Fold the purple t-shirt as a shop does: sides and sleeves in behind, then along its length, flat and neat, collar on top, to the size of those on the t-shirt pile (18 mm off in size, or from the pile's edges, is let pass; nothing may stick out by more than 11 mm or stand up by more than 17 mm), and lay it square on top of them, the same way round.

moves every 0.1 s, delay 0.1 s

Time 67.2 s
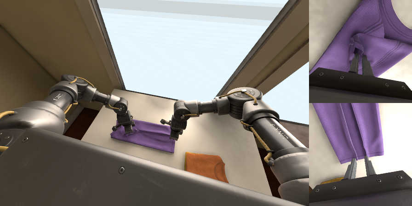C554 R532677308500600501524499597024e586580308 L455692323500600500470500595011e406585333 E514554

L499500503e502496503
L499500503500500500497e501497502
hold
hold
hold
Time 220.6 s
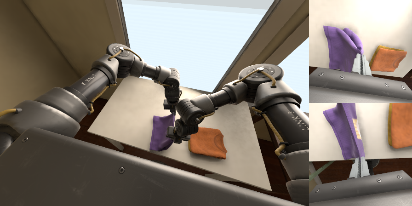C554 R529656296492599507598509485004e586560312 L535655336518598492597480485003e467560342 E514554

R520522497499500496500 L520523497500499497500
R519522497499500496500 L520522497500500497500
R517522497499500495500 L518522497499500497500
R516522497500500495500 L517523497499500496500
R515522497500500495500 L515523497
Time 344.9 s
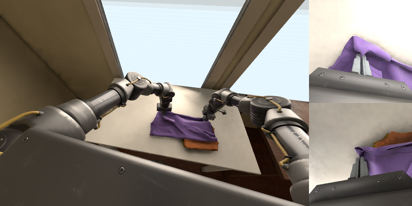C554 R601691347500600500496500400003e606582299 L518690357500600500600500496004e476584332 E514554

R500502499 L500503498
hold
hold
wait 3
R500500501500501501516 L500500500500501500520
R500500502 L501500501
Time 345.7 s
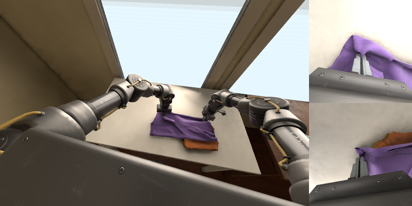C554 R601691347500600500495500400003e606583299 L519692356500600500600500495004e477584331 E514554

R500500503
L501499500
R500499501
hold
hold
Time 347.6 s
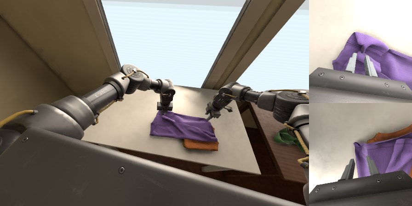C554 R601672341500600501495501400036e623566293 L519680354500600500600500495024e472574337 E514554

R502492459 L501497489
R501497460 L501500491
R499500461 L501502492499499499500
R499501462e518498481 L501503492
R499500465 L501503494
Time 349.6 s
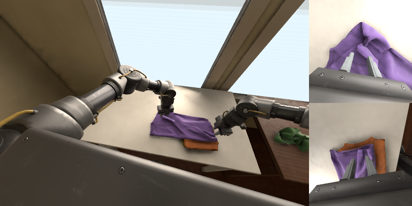C554 R602669313500600501495501400030e639564278 L520680348500600499598500522040e470578337 E514554

R500502501 L500500501501482500500
R500502501 L499500501501481500500
R501503500 L499500501500480500500
R501504500 L500501501500479500500
R500504500 L500501502500479500500
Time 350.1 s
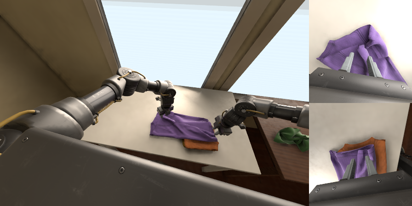C554 R603670313501600500495500400030e638565279 L520680348500600500586500551040e468580336 E514554

R500504500 L500501502500479500500
R500504500 L499500502500479500500
R500504500500501500500 L499501502500479501500
R500505500 L500501502500479501500e501502497
R500506500 L501501502500479500500
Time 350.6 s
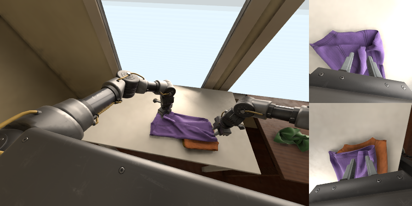C554 R603672313501600500495500400030e637567279 L519681349500600500563500577040e468583335 E514554

R500508500 L500501502500480500500
R500508500 L499503502500482500500
R500509500 L499506502500484500500
R500508499 L500508502500486500500
R499508499 L501509502500486500500
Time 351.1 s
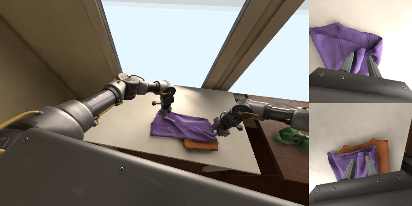C554 R603677313501600500494500400030e636570279 L519683350500600500537500593040e469586334 E514554

R500507500 L501508501500489500500
R500507500 L500508500
R500507500 L500507500501498500500
R499507500 L500507500
R500506500 L500507500
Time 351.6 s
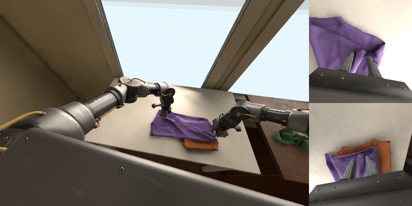C554 R603680313500600500495500400030e635572280 L520687351500600500526500597040e470589332 E514554

R500506500 L500506500
R500505500 L500506500
R500505500 L499505500
R500503500 L499504500
hold
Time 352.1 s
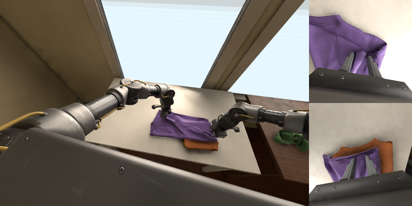C554 R603683313501600500495500400030e635573280 L520689351500600500526500597040e471590331 E514554

hold
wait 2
R500501497500500501495 L499500498499500500495
R500501496500499501500 L499501496
R500501494500499501495 L498502494500500499495
R500500494500500500504 L498502494500500499495
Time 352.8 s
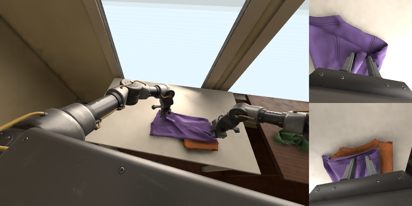C554 R603683312500600500495500400025e636574279 L519690350500600500526501597035e470591331 E514554

R500500495500500500504 L498501496
R499500497500500500504 L500501497
R500500498500500500504
R500500499500500500504
R500500500500500500504 L500500499500500500495
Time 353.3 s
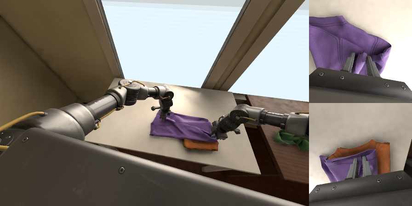C554 R603683311500600500495500400011e636574278 L519691348500600500526500597030e469591331 E514554

R500500500500500500504
R500500500500500500504 L500500500500500500495
R500500500500500500504
R500501500500500500504 L500500500500500500495
hold
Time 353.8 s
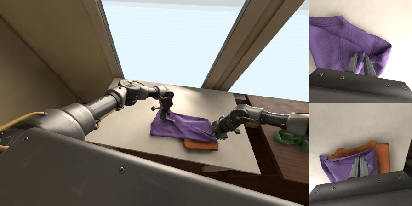C554 R603683311500600500495500400004e636574278 L519691348500600500526500597015e469591331 E514554

L500500500500500500495
hold
R500500501 L500500500500500500497
hold
L500499500500500500497
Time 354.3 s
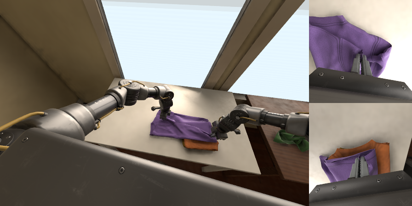C554 R603683311500600500495500400004e636574278 L519691348500600500526500597005e469591331 E514554

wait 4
L500500500500500500504
hold
R500499500 L500498500
R500496499 L500493499
R500493499 L499486497500499501500
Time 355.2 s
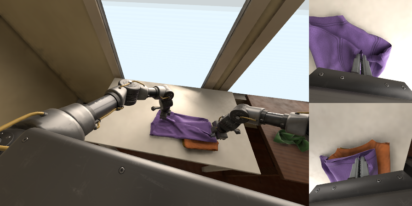C554 R603683311500600500495500400004e636573278 L519690348500600500526500597004e468591332 E514554

R499490498 L498479495501498501500
R499488497e503490500 L498475491
R499486496 L498473487500498500500
R499486494 L498472484499497500500e491485510
R500488491500500499500 L498473481500497500500e493480511
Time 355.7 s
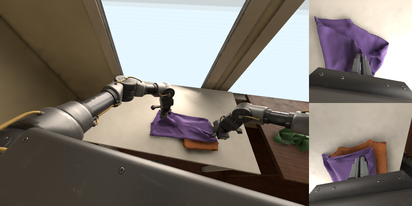C554 R603678310500600500495500400004e638570277 L518680345500600501523499597004e463586336 E514554

R500489490 L498475477500497500500e497476511
R501491490 L498478477e499476509
R500493491 L498482480499498500500e501480507
L499490488e502488504
L499497495
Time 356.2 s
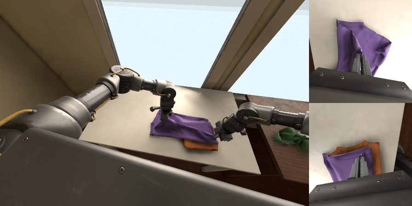C554 R602673305500600500495500400004e641567275 L518669335500600501519499598004e462576340 E514554

hold
hold
hold
hold
hold
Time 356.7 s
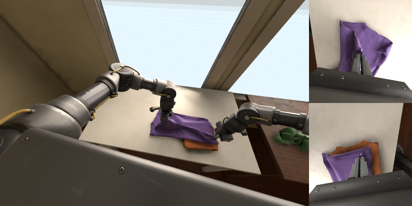C554 R603673305501600500495500400004e641567275 L517669334500600500519500598004e462576340 E514554

hold
L500499499
R500497497 L500493493500499500500e502491502
R500494493 L499486486500498500500e504482504
R500492490 L499481478500498500500e506474505
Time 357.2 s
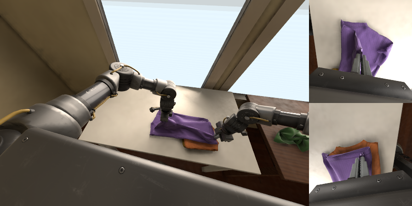C554 R603672304501600500495500400004e641566274 L518667332500600501518499598004e463573340 E514554

R500492488 L498480473499498501500e506476504
R500492487500500501500 L497481469499497501500e508480502
R500493486 L497484466499497501500e511483500
R500496484 L497490462500497500500e513489498
R499499484 L498496460500497500500e516498495
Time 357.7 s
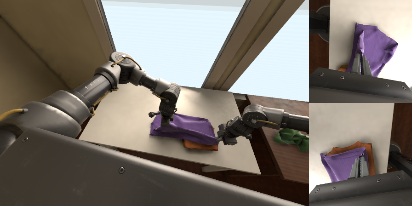C554 R603669298500600500495500400004e644564270 L516659318500600500514500599004e467564341 E514554

R500500483 L497500457500496500500e519497494
R499501483 L497501455499496500500e524497491
R500501483 L497502456499497500500e525501489
R500502483 L497504457499497500500
R500503484 L497507459
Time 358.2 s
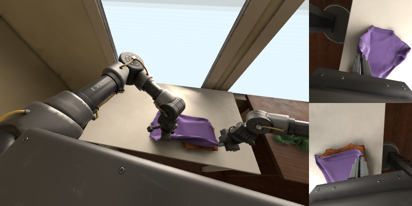C554 R603670290500600500495500400004e647565266 L515660298500600500508500600004e477565337 E514554

R499505485 L498511462500498500500
R499507486 L498515465500498501500
R499507486 L499517469
R500507488 L499516473500498500500
R500506490 L499514478
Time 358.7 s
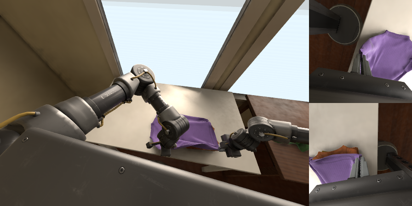C554 R602672284500600500495500400004e648568262 L514666282499600500505500600004e487574330 E514554

L499509487
hold
R499500500
hold
R500500500 L500500500
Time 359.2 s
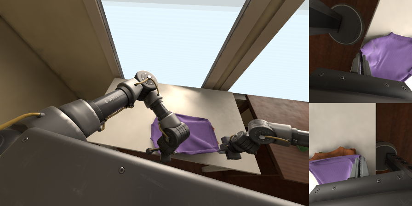C554 R602674282500600500495500400004e648569261 L514669278500600500505500600004e488577328 E514554

hold
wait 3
R500500499 L498502497
R501501498 L496504493
R501501497 L495506489
R502501497 L494506488
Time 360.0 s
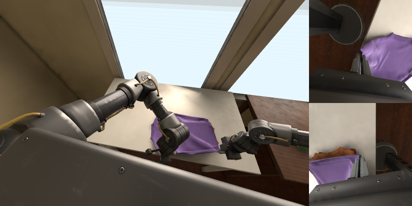C554 R603674282500600500495500400004e649569260 L514670277500600500505500600004e489579327 E514554

R502501497 L494506487
R502502497 L493506487e506506493
R502502498 L494506489
R501501498 L495505491
L497503494
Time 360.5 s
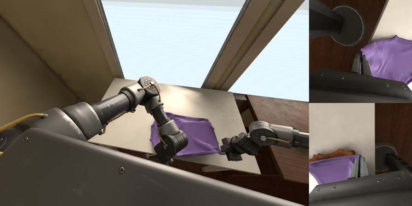C554 R604675281500600500495500400004e649569259 L511673271500600500505500600004e491582324 E514554

R500500499
hold
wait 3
L500500500
R500499501 L500498502
R500497503 L500494506
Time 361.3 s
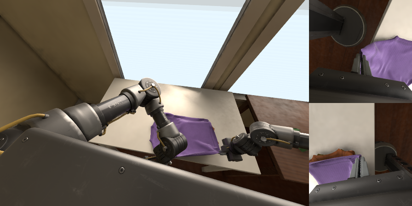C554 R604675281500600500495500400004e649569259 L510673270500600500505500600004e491583323 E514554

R500496505 L501490511
R500495506500499499500 L501487515
R500495508 L501487517
R501494509 L501488520
R501495510 L501489522500501499500
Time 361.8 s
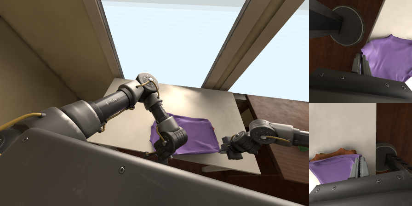C554 R604673283500600500496500400004e649568261 L511668276500600500505500600004e488577328 E514554

R501496510 L502490526500502499500
R501497511 L501492528500502500500
R501497512 L502494531500502500500
R501498513e496495510 L501496532500502500500
R501499514 L502499534501503500500
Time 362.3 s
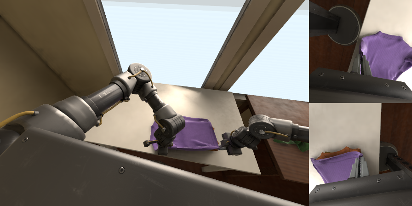C554 R604671288500600500496500400004e648566264 L512664289500600500508500600004e479571335 E514554

R500501514 L502503534501503500500e483492510
R501503513 L503507534500503500500e484494508
R500504513 L503511532500503500500
R501505512 L503513531500503499500
R500506511 L503516529500503499500
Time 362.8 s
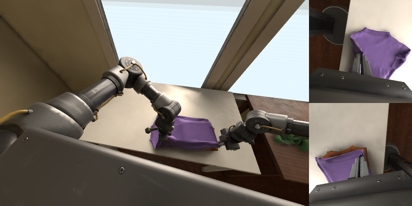C554 R605672295500600500496500400004e645566268 L513667305500600500513500599004e471569339 E514554

R500508509 L503519527500503500500
R499509508 L504523524500503500500
R500510506 L504524521501503500500
R500509506 L504524518501503500500
R500508505 L503522515501503500500
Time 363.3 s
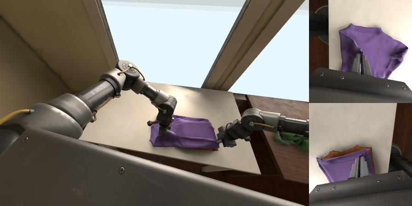C554 R605676299500600500496500400004e643569270 L515677316500600500518500598004e469574338 E514554

R499508504 L503521513500503500500
R499508503 L503520510500502499500
R499507503 L503519508500502499500
R499505503 L502517507e504507496
R499504502 L502513505e505505496
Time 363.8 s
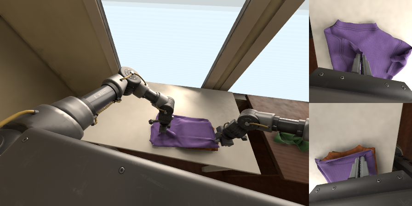C554 R605680301500600500496500400004e642571272 L516687322500600500522500598004e470580336 E514554

L501507503
hold
hold
L500500500500501500500
hold
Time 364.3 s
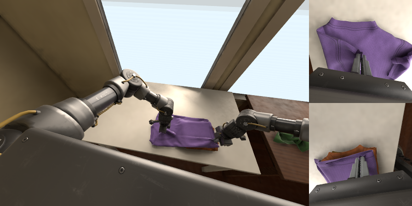C554 R604681301500600500496500400004e641572272 L516690323501600500522500598004e470581335 E514554

hold
R500502501500501500500 L500503500
R500504502 L500507501500499501500
R499506502 L501509501
R499505501 L501508501
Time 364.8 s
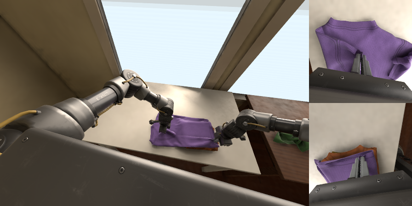C554 R604682301501600500495500400004e641573272 L516691323500600500522500598004e471582335 E514554

L501505501
hold
R500500501
hold
hold
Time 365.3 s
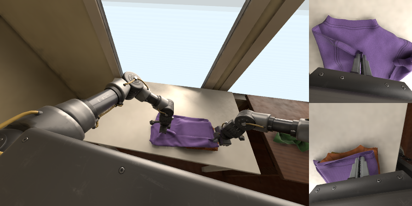C554 R604683302500600500495500400004e641573273 L517693323500600500522500598004e472583334 E514554

R500500500
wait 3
R500500503499500501522 L500501503500500500525
R500500506 L501502505500501499500
R500500508 L501502507
R500500507 L501501507
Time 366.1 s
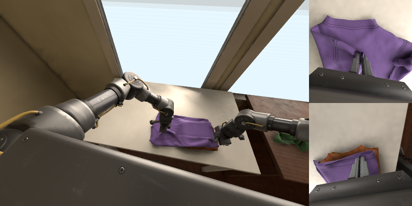C554 R604683303500600499495499400016e640573273 L517693324500600500522500597023e471583334 E514554

L501500505
hold
hold
hold
hold
